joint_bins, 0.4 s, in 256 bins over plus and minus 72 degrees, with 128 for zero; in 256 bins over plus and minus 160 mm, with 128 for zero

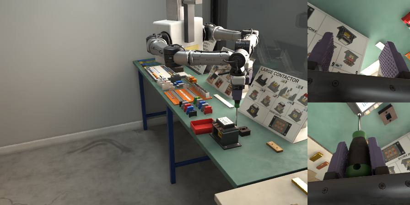R joints 91 27 -88 51 89 -93 -19, 696 -277 261, 0 0 -100, -68 73 1, 31. L joints 90 0 -85 65 89 -92 -17, 579 -90 261, 1 -5 -100, -99 -13 0, 75. Torso joints 391. Base. Camera 1408 -1256 763, -74 53 -40, 61 79 -7

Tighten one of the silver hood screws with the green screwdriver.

129 127 127 125 128 128 35 0 128 128 128 128 128 128 128 205 126 128 128 128
